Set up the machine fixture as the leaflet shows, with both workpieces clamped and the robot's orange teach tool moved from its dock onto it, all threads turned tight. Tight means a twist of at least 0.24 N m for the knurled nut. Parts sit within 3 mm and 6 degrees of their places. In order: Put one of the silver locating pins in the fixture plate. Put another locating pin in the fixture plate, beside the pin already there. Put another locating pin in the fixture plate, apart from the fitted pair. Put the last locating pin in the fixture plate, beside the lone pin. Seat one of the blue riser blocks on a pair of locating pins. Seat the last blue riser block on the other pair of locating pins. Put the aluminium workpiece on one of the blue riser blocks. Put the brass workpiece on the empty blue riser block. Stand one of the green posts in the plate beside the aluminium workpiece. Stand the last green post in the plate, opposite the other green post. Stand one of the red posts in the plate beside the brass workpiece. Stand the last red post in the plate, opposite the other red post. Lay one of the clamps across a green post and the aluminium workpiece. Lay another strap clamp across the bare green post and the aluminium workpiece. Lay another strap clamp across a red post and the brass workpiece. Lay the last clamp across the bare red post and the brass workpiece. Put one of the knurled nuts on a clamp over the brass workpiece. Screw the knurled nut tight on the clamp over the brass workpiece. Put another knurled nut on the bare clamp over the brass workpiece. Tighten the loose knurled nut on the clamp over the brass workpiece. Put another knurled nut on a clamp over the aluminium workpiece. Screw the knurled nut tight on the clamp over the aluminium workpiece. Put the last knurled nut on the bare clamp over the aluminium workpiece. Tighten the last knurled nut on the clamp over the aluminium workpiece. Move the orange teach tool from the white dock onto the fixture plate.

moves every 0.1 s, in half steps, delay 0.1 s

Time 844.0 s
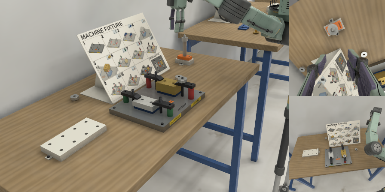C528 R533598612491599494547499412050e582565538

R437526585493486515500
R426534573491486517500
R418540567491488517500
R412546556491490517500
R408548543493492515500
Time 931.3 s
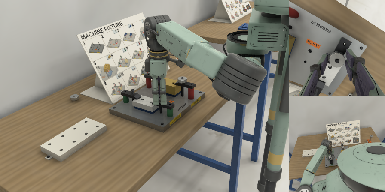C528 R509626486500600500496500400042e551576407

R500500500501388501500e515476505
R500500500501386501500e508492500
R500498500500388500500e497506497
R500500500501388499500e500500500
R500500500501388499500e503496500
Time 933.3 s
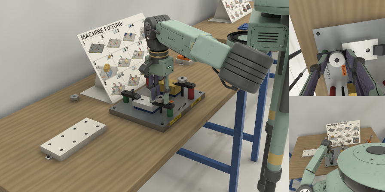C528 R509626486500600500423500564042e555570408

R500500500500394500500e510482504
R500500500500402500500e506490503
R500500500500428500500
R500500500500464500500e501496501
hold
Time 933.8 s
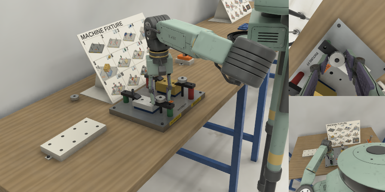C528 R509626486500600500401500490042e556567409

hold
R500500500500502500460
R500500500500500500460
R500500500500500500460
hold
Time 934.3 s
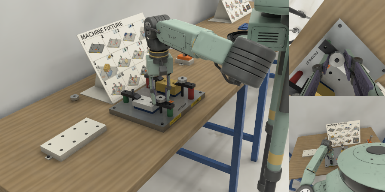C528 R509625486500600500401500489035e556567408

hold
hold
R500500500500518500500
R501500501500550500500
R501500501500582500500
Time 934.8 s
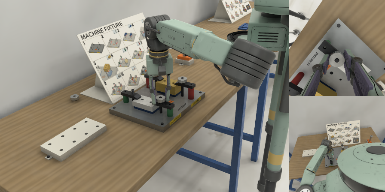C528 R509625486500600500400500498034e556568408

R500500500500600500500
R500500500500610500500
R500500500500614500500e479540495
R500500500500614500500e492514500
R500500500500612500500e496506501
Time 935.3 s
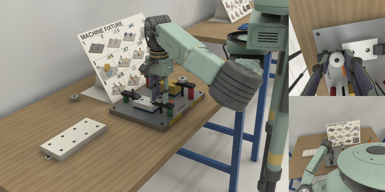C528 R509626486500600500438500578034e549580406

R500500500500614500500e499502501
R500500500500614500500e501496501
R500500500500614500500e500496503
R499500501500612500500e500494503
R500500503500612500500e493508501
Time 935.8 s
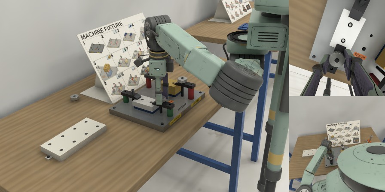C528 R509626485500600500534500594034e549580406

R500500503500614500500e496502501
R500500503500614500500e503490503
R500500503500612500500e500496500
R500500503500614500500e497502500
R500500503500614500500e497502500
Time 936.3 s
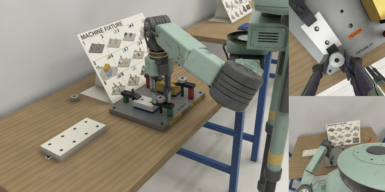C528 R509626485500600500598500521034e549580406

R500500503500616500500e497504500
R500500503500614500500e499500499
R501500501500612500500e503494500
R501500501500612500500e500498500
R501500501500616500500e501496501
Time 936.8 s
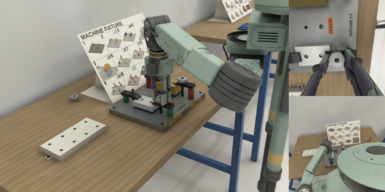C528 R509626485500600500570500429034e549580406

R501500501500616500500e497504500
R501500501500612500500e501500499
R501500501500612500500e497504500
R501500501500610500500e497504500
R501500501500600500500
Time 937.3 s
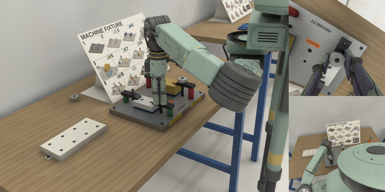C528 R509626486500600500477500403035e549581406

R500500500500578500500e484532498
R500500500500552500500
R500500503500534500500
R501500501500520500500
R501500501501512499500
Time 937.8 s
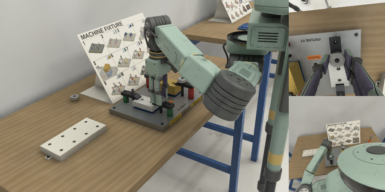C528 R509626486500600500431499427034e546586406

hold
hold
R500500500500502500510
R500500500500502500508
hold
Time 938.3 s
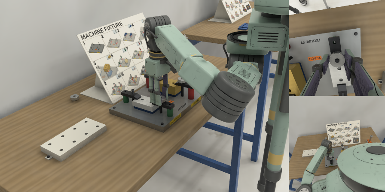C528 R509626486500600500429500430038e545587406

hold
R500498500
R500490500
R500480500500498500508
R500464500
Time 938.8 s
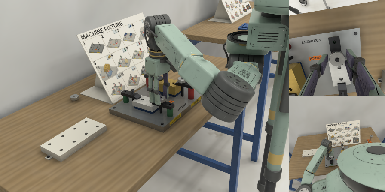C528 R509625486500600500429500430042e545587406

R497448500500494500500
R489442503500482500500e501454510
R479448504500466500500e503446514
R466464505500446500500e502444517
R456484506500428500500e502446520
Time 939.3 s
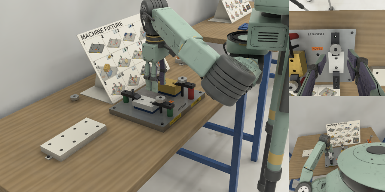C528 R506612486500600500442500418050e545578409

R450494506500420500500e501446521
R448498506500416500500e487468521
R446498507501412501500e477482519
R446500507501412501500e470496518
R448498506499414501500e468494519
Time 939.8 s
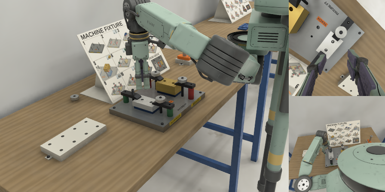C528 R493610488500600500513500401050e543567414

R448500506499416501500e473490521
R446500507500414503500e470496521
R448500506501412501500e474492522
R449498507501412501500e468502522
R448498506499414501500e470498523
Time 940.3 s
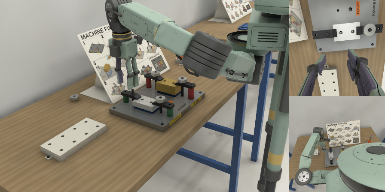C528 R479610490501600500578500438050e535566420

R446500507499412501500e473490526
R446500507499412501500e470496526
R447500512499416501500e467498529
R446504513499416501500e461506532
R444508517496414501500e457508536
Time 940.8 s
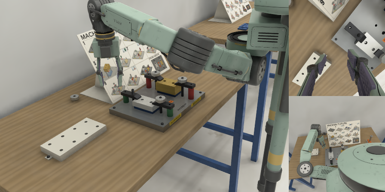C528 R465610492501600499599499511050e526565427

R446510519494414500500e458500543
R446512521493414498500
R447510520494416497500
R446510519496416496500
R444510520496412496500
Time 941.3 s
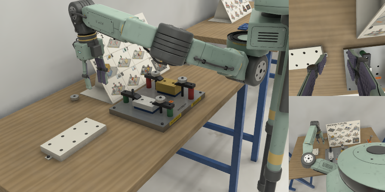C528 R449613497507600496557499582050e514564442

R446512521497414497500
R446512521497416497500
R447512526500416494500
R448514533500416494500
R452520546502416493500
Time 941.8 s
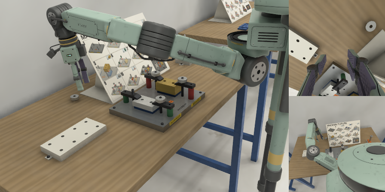C528 R437616503513599501491500600050e506566454

R455524557503416494500
R457528566504416493500
R460528568506422494500
R466532566506432494500
R470536562506444497500
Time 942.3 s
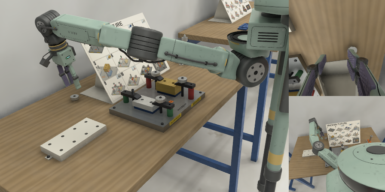C528 R426622518514598515427500568050e498572469

R479536553504464499500
R488532542503482500500
R492524530501492501500
R495516515
R498508507
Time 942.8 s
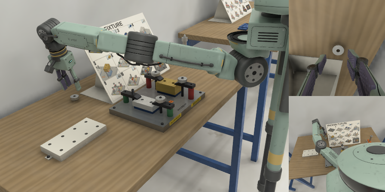C528 R421630530511597520413500549050e495578477

R500502503500500500500
hold
hold
R500506500
R500514503
